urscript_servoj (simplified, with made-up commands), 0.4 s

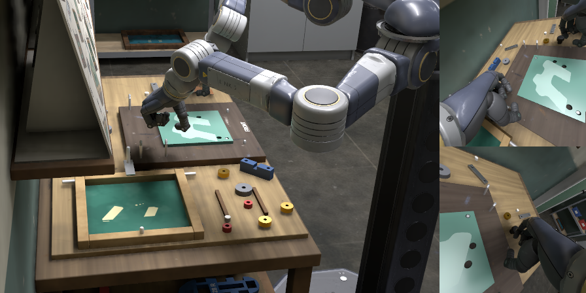R joints 43 102 -106 117 68 -93 125, 420 -227 59, -9 0 -100, 64 -77 -5, 15, tips 17 25 106, 17 68 108, 6 43 70, -10 40 61, -22 40 55. L joints 32 83 -86 84 92 -59 11, 517 22 85, -24 -14 -96, -72 69 8, 15, tips 17 -26 106, 17 -68 108, 6 -43 72, -10 -40 63, -22 -39 56. Torso joints 506. Base. Camera 733 1335 727, -22 -86 -46, -97 22 5
right: servoj([0.7456, 1.7851, -1.8471, 2.0426, 1.1808, -1.6172, 2.1831])
right: rq_move(214)
right: set_thumb([0.017, 0.025, 0.106])
right: set_index([0.017, 0.068, 0.108])
right: set_middle([0.006, 0.043, 0.070])
right: set_ring([-0.010, 0.040, 0.061])
right: set_little([-0.022, 0.040, 0.055])
left: servoj([0.5670, 1.4523, -1.4973, 1.4723, 1.6085, -1.0323, 0.1840])
left: rq_move(215)
left: set_thumb([0.017, -0.026, 0.106])
left: set_index([0.017, -0.068, 0.108])
left: set_middle([0.006, -0.043, 0.072])
left: set_ring([-0.010, -0.040, 0.063])
left: set_little([-0.022, -0.039, 0.056])
set_torso([0.506])
set_base([0.000, 0.000, 0.0000])

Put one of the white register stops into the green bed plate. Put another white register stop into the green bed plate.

right: servoj([0.8813, 1.7356, -1.8900, 1.8025, 1.0695, -1.4824, 2.0114])
right: set_thumb([0.017, 0.025, 0.107])
right: set_index([0.017, 0.068, 0.107])
right: set_middle([0.007, 0.043, 0.074])
right: set_ring([-0.010, 0.040, 0.064])
right: set_little([-0.021, 0.039, 0.058])
left: servoj([0.9527, 1.4897, -1.5052, 1.7428, 1.5693, -1.0332, 0.1481])
left: rq_move(213)
left: set_thumb([0.016, -0.026, 0.106])
left: set_middle([0.006, -0.043, 0.074])
left: set_ring([-0.010, -0.041, 0.066])
left: set_little([-0.021, -0.039, 0.058])
set_base([0.000, 0.000, 0.0003])
